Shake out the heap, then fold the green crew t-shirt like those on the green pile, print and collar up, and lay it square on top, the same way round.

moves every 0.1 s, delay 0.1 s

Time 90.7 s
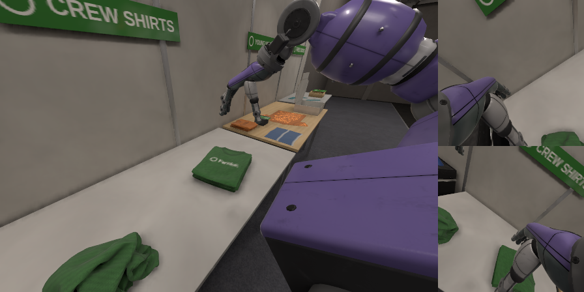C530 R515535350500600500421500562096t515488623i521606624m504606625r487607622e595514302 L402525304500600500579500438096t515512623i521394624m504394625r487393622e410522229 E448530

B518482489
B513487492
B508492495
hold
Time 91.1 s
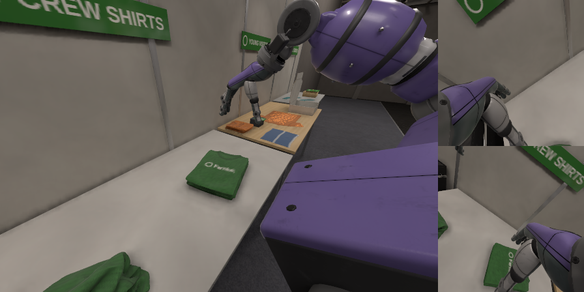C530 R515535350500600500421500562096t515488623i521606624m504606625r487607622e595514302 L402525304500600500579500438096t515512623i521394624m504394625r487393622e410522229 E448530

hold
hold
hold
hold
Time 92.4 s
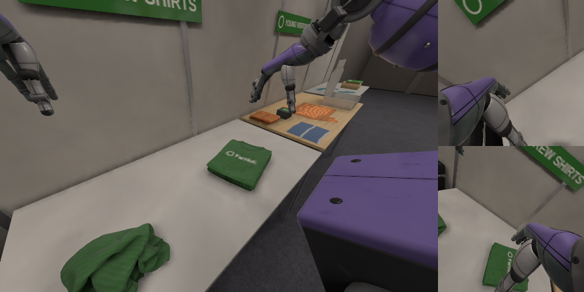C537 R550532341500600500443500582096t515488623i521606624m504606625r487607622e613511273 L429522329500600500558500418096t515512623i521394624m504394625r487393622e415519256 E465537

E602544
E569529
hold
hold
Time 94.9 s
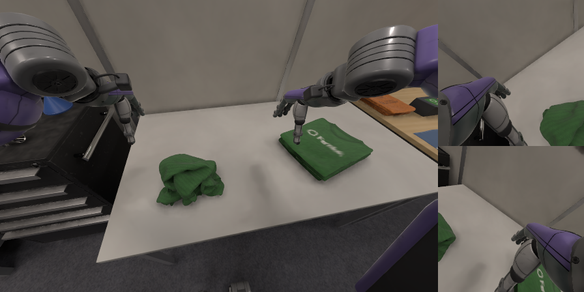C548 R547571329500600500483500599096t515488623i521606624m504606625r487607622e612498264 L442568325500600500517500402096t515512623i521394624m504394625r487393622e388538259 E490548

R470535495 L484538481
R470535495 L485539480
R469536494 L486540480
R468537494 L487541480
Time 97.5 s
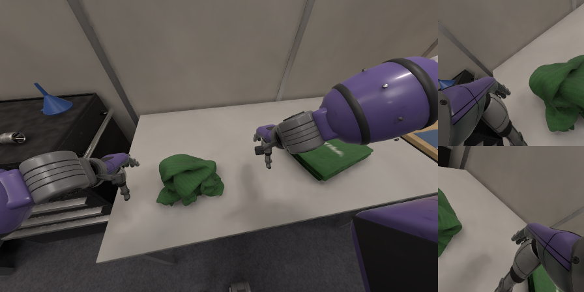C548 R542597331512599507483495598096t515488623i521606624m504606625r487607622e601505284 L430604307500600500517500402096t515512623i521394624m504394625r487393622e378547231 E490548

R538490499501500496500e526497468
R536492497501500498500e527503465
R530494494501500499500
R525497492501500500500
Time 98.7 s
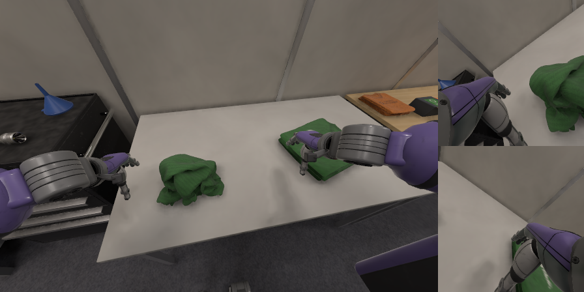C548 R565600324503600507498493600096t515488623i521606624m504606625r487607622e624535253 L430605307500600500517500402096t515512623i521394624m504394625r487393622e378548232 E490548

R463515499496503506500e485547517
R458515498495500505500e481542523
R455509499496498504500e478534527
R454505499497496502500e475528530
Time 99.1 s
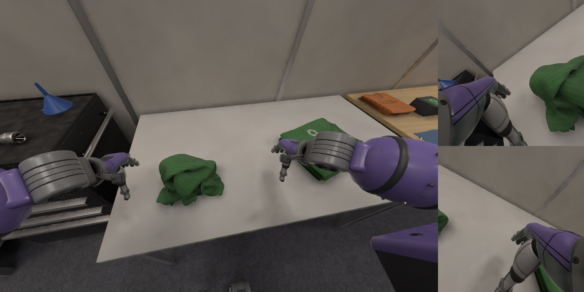C548 R548608323493600500504500600096t515488623i521606624m504606625r487607622e615558263 L430605307500600500517500402096t515512623i521394624m504394625r487393622e378548232 E490548

R455500498498494501500e474521530
R456498497499493500500e473516530
R461496497500493499500e474510529
R464495497501493498500e475506528
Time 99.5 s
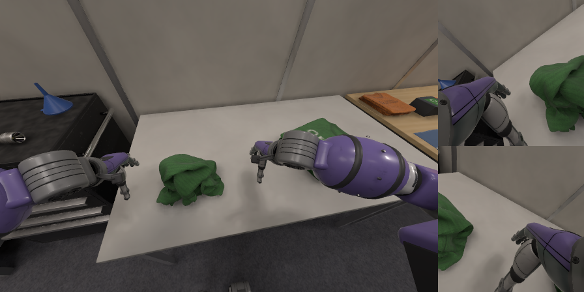C548 R531609322493600497497503600096t515488623i521606624m504606625r487607622e607564272 L430605307500600500517500402096t515512623i521394624m504394625r487393622e378548232 E490548

R469494497501494497500e476503525
R474493498502494497500e479500521
R480495498502495497500e483498517
R485496498501496498500e486498514
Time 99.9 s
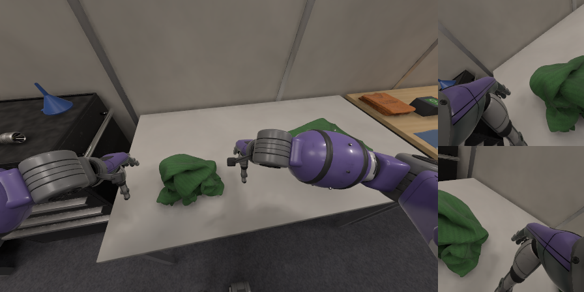C548 R516606321498600499486501599096t515488623i521606624m504606625r487607622e595566285 L430605307500600500517500402096t515512623i521394624m504394625r487393622e378548232 E490548

R489496498501497498500e490498510
R493498498e494499506
R497499499
hold
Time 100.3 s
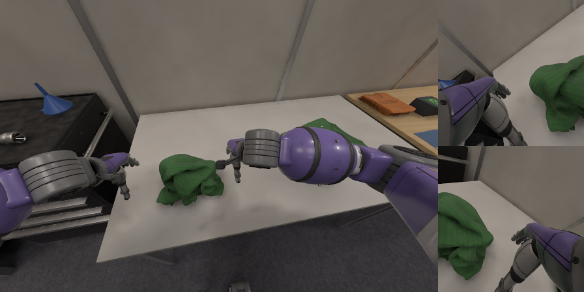C548 R512605320500600500483500599096t515488623i521606624m504606625r487607622e592565288 L430605307500600500517500402096t515512623i521394624m504394625r487393622e378548232 E490548

hold
R496504499t500504501i500497501m500496500r500496500 L506504499t500497501i500503501m500504500r500504500
R492508497t500509501i500491501m500490500r500491500 L512509498t500491501i500509501m500509500r500510500
R488513495t500511501i500489501m500488500r500488500 L517514497t500488501i500511501m500512500r500512500
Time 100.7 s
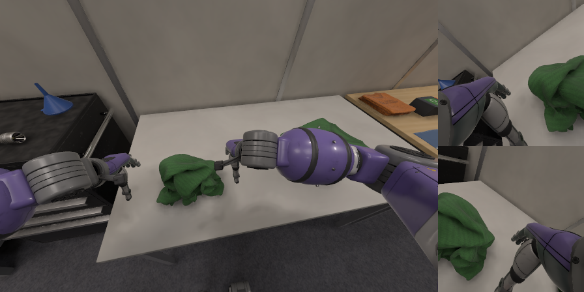C548 R511606320500600500483500599096t515490624i521604625m504604625r488604622e591566288 L431606307500600500517500402096t515510624i521396625m504396625r488396622e378548232 E490548

R486517493t500508500i500489500m500489500r500489500 L520517496t500488500i500511500m500511500r500511500
R486520493t500509501i500496501m500498500r500495500 L521520496t500492501i500504500m500502500r500505500
R487521494501499500500t500502500i500499500m500499500 L518520497t500499500m500501500
R489521495t500504500i500498500m500498500r500499500 L515521497t500495500i500502500m500502500r500501500
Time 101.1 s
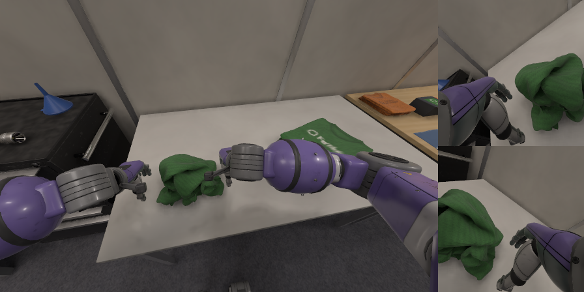C548 R505614317500600500482500598075t515503625i521592626m504594625r488592622e585572288 L440614305500600500517500402075t515497625i521408626m504406625r488408622e382557238 E490548

R491522496t500514500i500492500m500494500 L513522497t500485500i500508501m500506500
R494523497t500501500i500499500m500498500 L509523498t499500500i500501500m500501500
R495523498t500496500r500499500e496507497 L506524499t500505500m500501500
R496525498 L504526499i500497499m500499500
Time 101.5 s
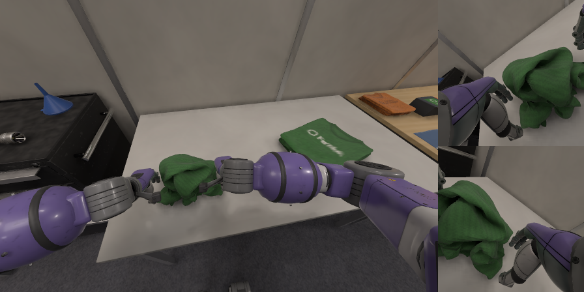C548 R502624316500600500482500598068t515506625i521589626m504590625r488591622e582577286 L445624304500600500517500402068t515493625i521411626m504410625r488409622e385563240 E490548

R497526499 L503526500
R498526499 L503526499e505509501
R499527498 L502526499
R499521499 L501521500
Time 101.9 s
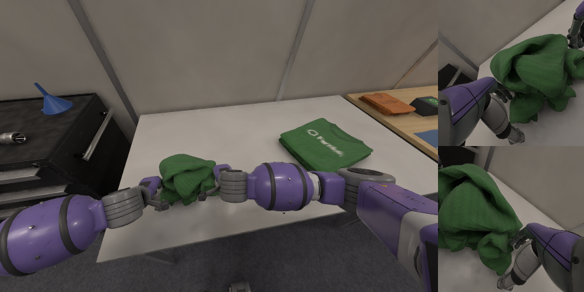C548 R501635315500600500482500598072t515503625i521590626m504590625r488591622e581581284 L446635304500600500517500402071t515496625i521410625m504409625r488409622e388567240 E490548

R500516499 L501516500
R500508500 L500508500
Ri500500499
hold
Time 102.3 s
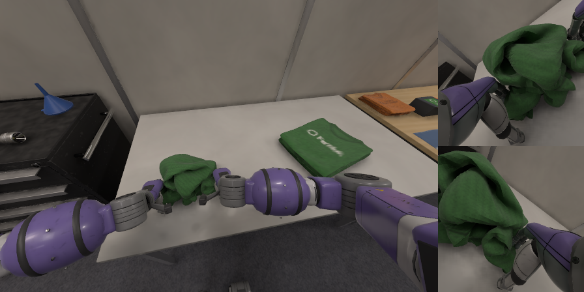C548 R501639315500600502482498598072t515503625i521590626m504590625r488591622e581582283 L446639304500600500517500402071t515496625i521410625m504410625r488409622e389569240 E490548

Lt500501499
hold
Rt500501499i501495500m500497500r500497500 Lt500499499i500504500m500503500r500503500
Rt500503500i500493501m500495500r500495500 Lt500494500i500506500m500505500r500505500
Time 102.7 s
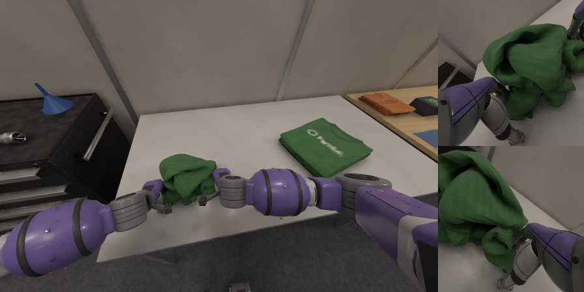C548 R501639315500600502482498598072t515503625i521590625m504590625r488591622e581582283 L446639304500600500517500402072t515497624i521410625m504410625r488409622e389570240 E490548

Rt500504500i500492501m500495500r500495500 Lt500493500i500506500r500505500
Rt500505500i500492501m500495500r500495500 Lt500493500i500506500m500505500r500505500
Rt500504500i500494500m500495500r500495500 Lt500494500i500506500m500505500r500505500
Rt500504500m500495500r500495500 Lt500494500i500505500m500505500r500505500
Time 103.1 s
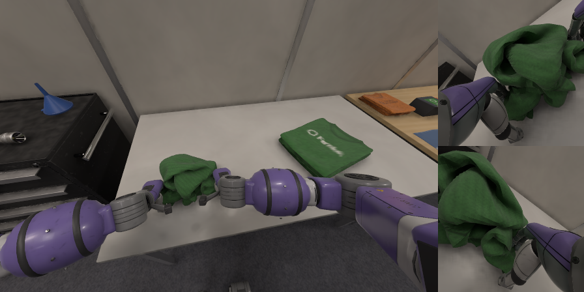C548 R500639316499600502482498598062t515508624i521586625m504585625r488584622e581582283 L446639304500600500517500402060t515490624i521417625m504414625r488415622e389570240 E490548

Rt500504500i500495500m500495500r500495500 Li500505500m500505500r500505500
Rt500504500i500494500m500495500r500495500 Lt500495500i500505500m500505500r500505500
Rt500504500m500495500r500495500 Li500505500m500504500r500505500
Rt500504500m500495500r500495500 Lt500496500i500505500m500504500r500505500
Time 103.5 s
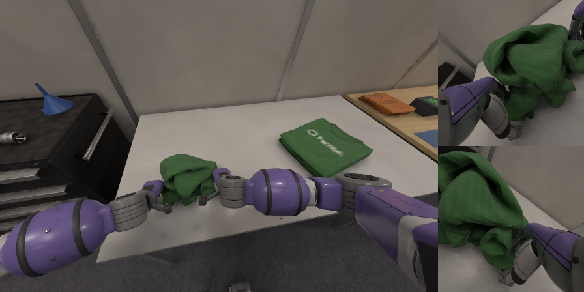C548 R500639316499600502482498598054t515513624i521583625m504579625r488578622e581582282 L446639304500600500517500402050t515486624i521420625m504421625r488422622e389569240 E490548

Rt500504500i500494500m500495500r500495500 Lt500496500i500505500m500504500r500505500
Rt500504500m500495500r500495500 Lt500496500i500505500m500504500r500505500
Rt500504500m500495500r500495500 Lt500496500i500505500m500504500r500505500
Rt500504500i500495500m500495500r500495500 Lt500496500i500505500m500504500r500505500
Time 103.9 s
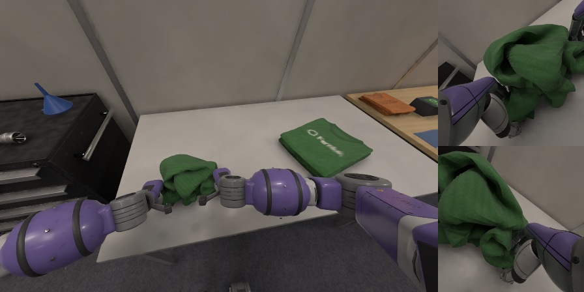C548 R500639316499600502482498598045t515517624i521581625m504573625r488572622e581582283 L446639304500600500517500402043t515483624i521424625m504426625r488428622e389569240 E490548

Rt500504500m500495500r500495500 Lt500496500i500505500m500504500r500505500
Rt500504500i500495500m500495500r500495500 Lt500496500i500505500m500504500r500505500
Rt500505500m500495500r500495500 Lt500496500i500505500m500504500r500505500
Rt500505500i501496501m500495500r500495500 Lt500496500i500506500m500504500r500505500
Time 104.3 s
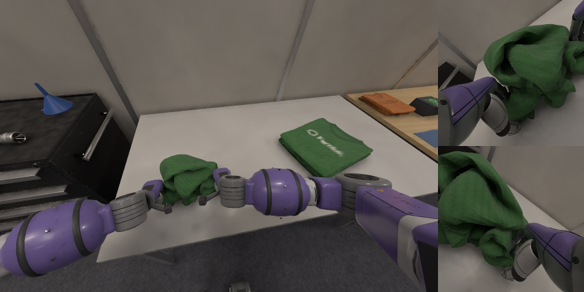C548 R500639316499600502482498598035t515522625i520579625m504567625r488564622e581582283 L446639304500600500517500402033t515478624i521428626m504432625r488435622e389569240 E490548

Rt500505500m500495500r500495500 Lt500496500m500504500r500505500
Rt500505500i500495500m500495500r500495500 Lt500496500i500506499m500504500r500505500
Rt500505500i500494500m500495500r500495500 Lt500496500i500507499m500504500r500505500
Rt500505500m500495500r500495500 Lt500496500i500506500m500504500r500505500
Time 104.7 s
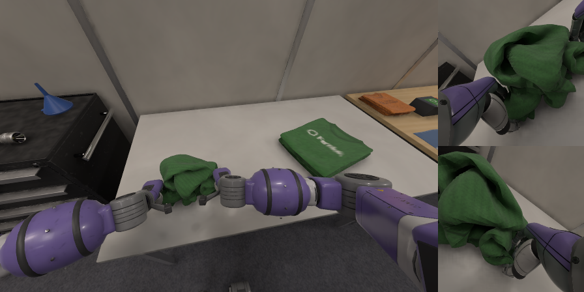C548 R500638316499600502482498598025t515528625i521577625m504560625r488558622e581582283 L446639304500600500517500402024t515474624i521434625m504437625r488442622e389569240 E490548

Rt500505500m500495500r500495500 Lt500496500i500504500m500504500r500505500
Rt500505500i500494500m500495500r500495500 Lt500495500i500504500m500504500r500505500
Rt500505500m500495500r500495500 Lt500495500i500505500m500504500r500505500
Rt499505500i500494500m500495500r500494500 L499502500t500494500i500505500m500504500r500505500
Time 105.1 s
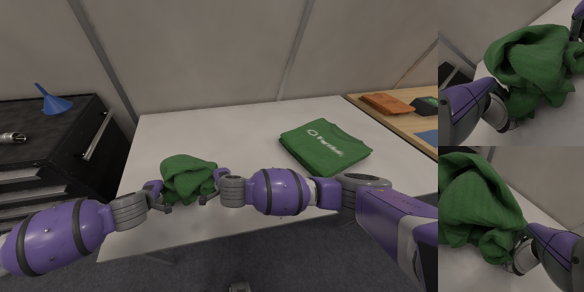C548 R500638316499600502482498598015t516534625i521575626m504554626r488552622e581582283 L446639304500600500517500401016t515472625i521439625m504442625r488448622e389569240 E490548

Rt499506500i500493500m500494500 Lt500493500i500505500m500504500r500505500
Rt500506500i500498500m500494500 Lt500492500i500506500m500504501
Rt500506499 Lt500491499i500506500m500504500
Rt500508499m500496499 Lt500490499i500506500m500505500
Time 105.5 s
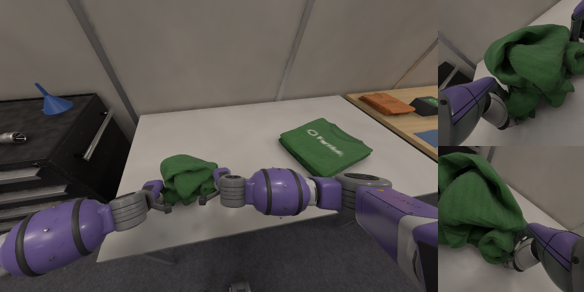C548 R500638316499600502482498598008t515538625i521574626m504550627r488547622e581582283 L446639304500600500517499401007t515468626i521446626m504446626r488453622e389569240 E490548

Rt500508499 Lt500490499i500507499m500506500
Rt500508497i500495499m501495497r500506500 Lt500491499i500507498m500505500
Rt502521491i500487497m501491495 Lt500490499m500504500
Rt503532484i500480495m502487493r500504500 Lt501488496i500506498m500503498
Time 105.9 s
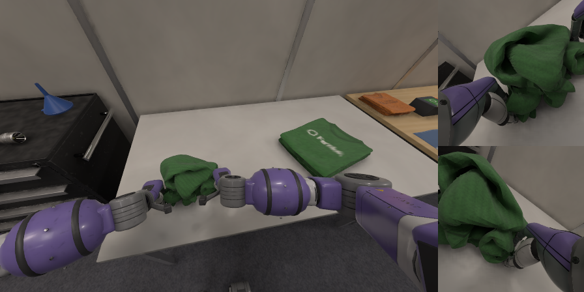C548 R500638316499600502482498598006t516541625i521573625m504550627r488550622e581582283 L446639304500600500517500401000t515464626i521449626m504451626r488453622e389569240 E490548

Rt503533482i500481495m502487493 Lt502474490i498513495m501507496
Rt502526485 Lt504463482i497520490m501511493
Lt505460480i498522489m501512493
Li498522489
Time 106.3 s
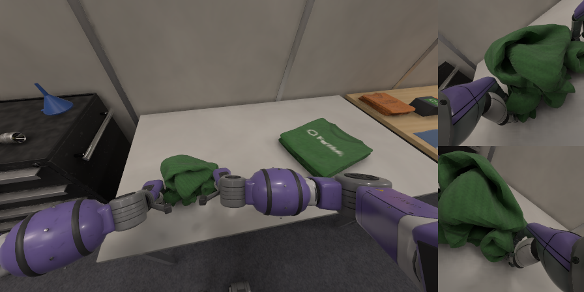C548 R500639316499600502482498598000t518550622i521568624m504542623r488553622e581582283 L446639304500600500517500401000t515463626i521450626m505451626r488453622e389569240 E490548

hold
hold
R500495501 L499494502
R500486503 L498485504
R499474506m501497498e500489511 L499473507
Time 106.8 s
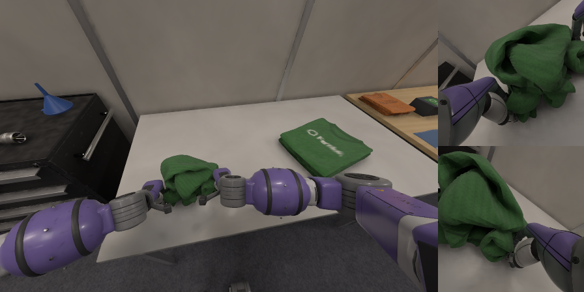C548 R501638315500600501482499598000t518551622i522569625m504540622r488553622e581582283 L446638304500600499517499402000t515462626i522450626m504451626r488453622e389569240 E490548

R499467507e500486513 L499467506
R499464508e499485513 L499464507
R498463508 L498463508
R498465508 L498465509
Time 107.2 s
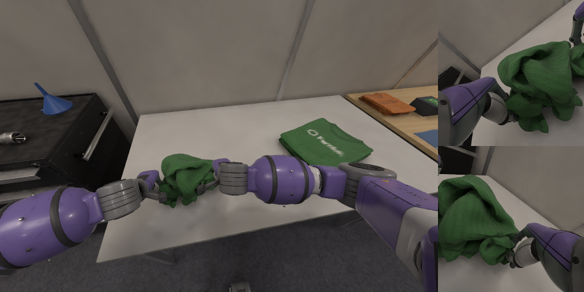C548 R500625318500600501482499598000t518552621i522569625m505539621r488553622e581577287 L445625307500600500517500402000t515462626i522450626m504451626r488453622e387564242 E490548

R498464509 L498464510e496484509
R498464510 L498465510e497483509
R499465511 L498466510e498485509
R500465511 L498464512e499486509
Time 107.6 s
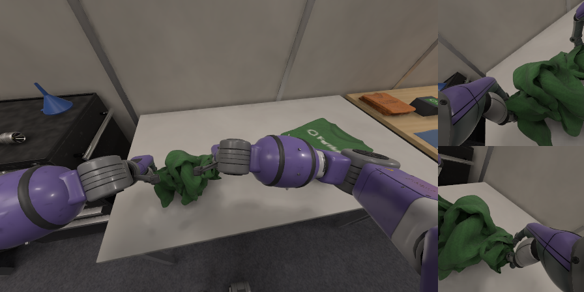C548 R499608322500600501482499598000t518552621i522569625m505539621r488553622e579570294 L444608311500600500517500402000t515462626i522450626m504451626r488453622e385556246 E490548

R501466511 L497465512e499486509
R501466512 L497466513
R502466513 L496466513
R502465514 L496465514
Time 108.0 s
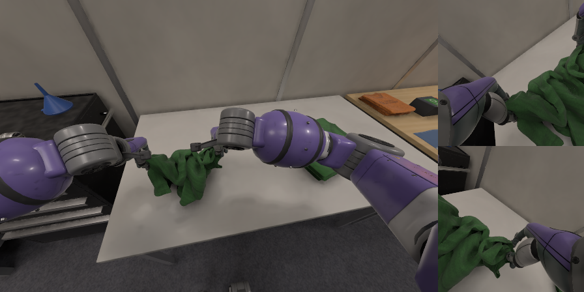C548 R500595327500600501482499598000t518552621i522569625m505539621r488553622e578564297 L443595316500600500517500402000t515462626i522450626m504451626r488453622e385552249 E490548

R502467514 L495467514
R503466515e497479510 L495467515
R503468515 L495468515
R503475513 L496474512
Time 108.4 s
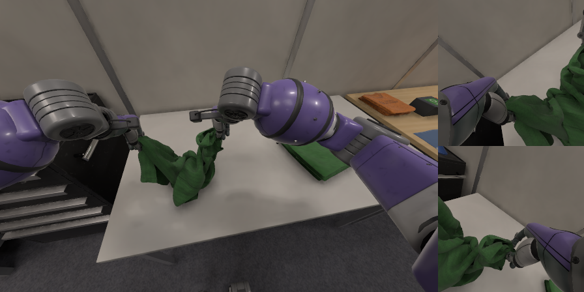C548 R501580333500600500482500598000t518552621i522569625m505539621r488553622e577557301 L441580322500600500517500401000t515462626i522450626m504451626r488453622e386546253 E490548

R502482509 L498482508
R501491504 L499491504
R500497501
hold
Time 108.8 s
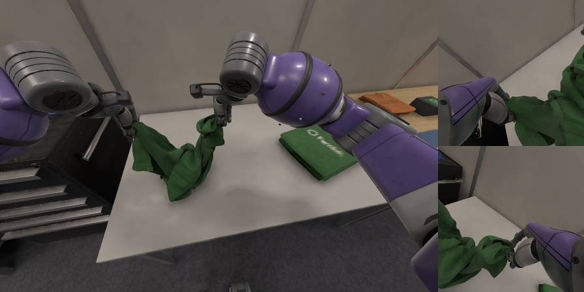C548 R502572337500600500482500598000t518552621i522569625m505539621r488553622e576552303 L440572326500600500517500401000t515462626i522450626m504451626r488453622e387543256 E490548

hold
hold
hold
hold
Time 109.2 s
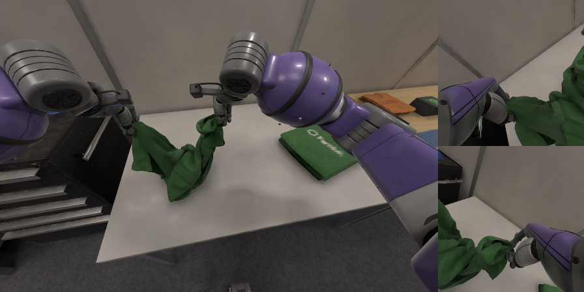C548 R502572337500600501482500598000t518552621i522569625m505539621r488553622e576552303 L440572326500600500517500402000t515462626i522450626m504451626r488453622e387543256 E490548

hold
hold
hold
hold
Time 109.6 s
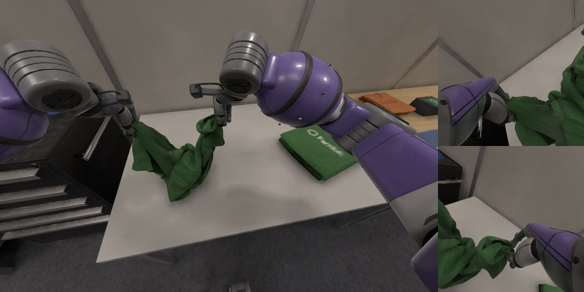C548 R502572337500600501482499598000t518552621i522569625m505539621r488553622e576552303 L440572326500600500517500402000t515462626i522450626m504451626r488453622e387543256 E490548

hold
hold
hold
hold
hold
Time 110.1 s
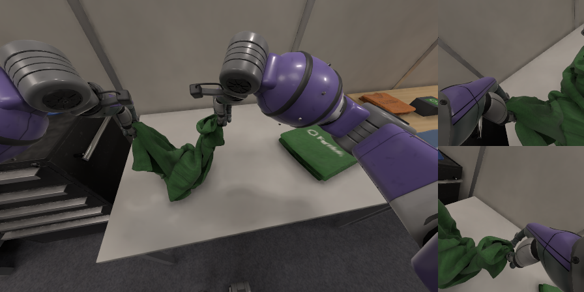C548 R502572337500600501482500598000t518552621i522569625m505539621r488553622e576552303 L440572326500600500517500402000t515462626i522450626m504451626r488453622e387543256 E490548

hold
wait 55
R506492502501500500500 L497492501501500500500e497493497
R512483504502500501500 L493483501503500500500
R517474505503500501500 L490474501504500501500
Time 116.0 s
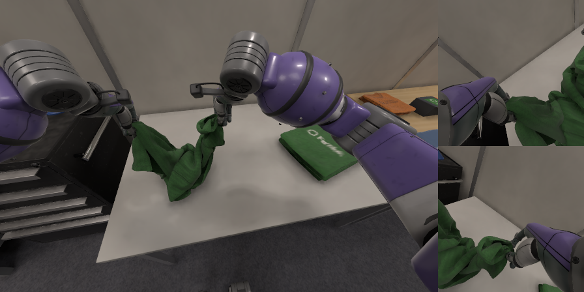C548 R503571337500600501482499598000t518552621i522569625m505539621r488553622e577552303 L440571326500600500517500401000t515462626i522450626m504451626r488453622e386542256 E490548

R520469506504500501500 L488469501504500501500
R522464508505500501500 L487465502505500501500
R521464509505500500500 L487464502505500501500
R521463508505500501500 L488463502505500501500
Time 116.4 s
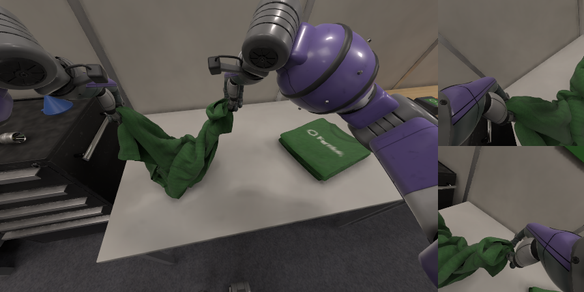C548 R512556341498600508482492598000t518552621i522570625m505539621r488553622e584544301 L434557327498600508517508402000t515462626i522450626m504451626r488453622e384536253 E490548

R520464508505500501500 L488464502505500501500
R519464508505500501500 L489464503505500501500
R518463508505500501500e510481497 L490463503505500501500
R517462508506500501500 L490462503506500501500e500486500
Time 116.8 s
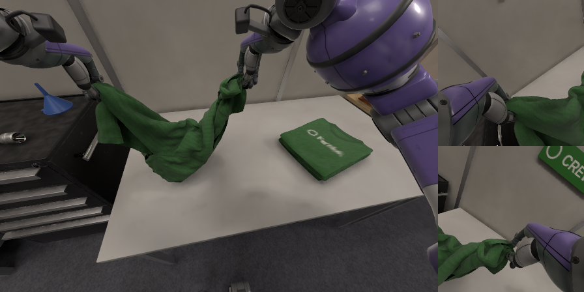C548 R520541344497599515482485597000t518552621i522570625m505539621r488553622e588537300 L429541328497599515517515403000t515462626i522450626m504451626r488453622e384531253 E490548

R517463508506500501500 L491463503506500501500e500485499
R516462508507500501500 L491462503507500501500e501485500
R515463508507500501500 L492463504507500501500e502487502
R515463508506500501500 L492463504507500501500
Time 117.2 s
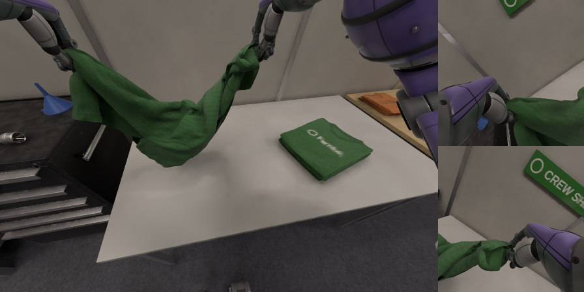C548 R526527348496597523482476596000t518553621i522570625m505539621r488553622e591532299 L426527330496597523517523404000t515462626i522450626m504451626r488453622e384526253 E490548

R515461508507500501500 L492461504507500501500
R514462508507500501500 L493461504506500501500
R513461508507501501500 L493461505506500501500
R512461508507500501500 L494461505507500502500
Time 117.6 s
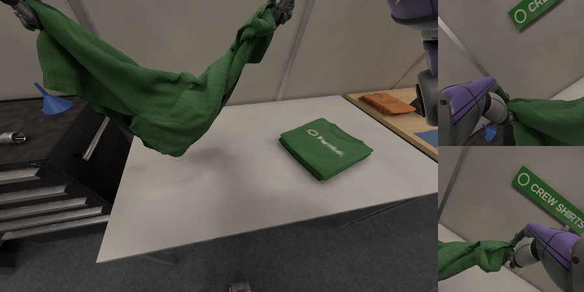C548 R533508352494594533483466592000t518553621i522570625m505538620r488553622e591524298 L422508332495594533516533407000t515462626i522450626m504451626r488453622e386519255 E490548

R511462508506500501500 L494462505507499502500
R509469506505500501500 L496469504505499501500
R506479504504500501500t501521487 L497479502504500500500
R503489502 L499489501
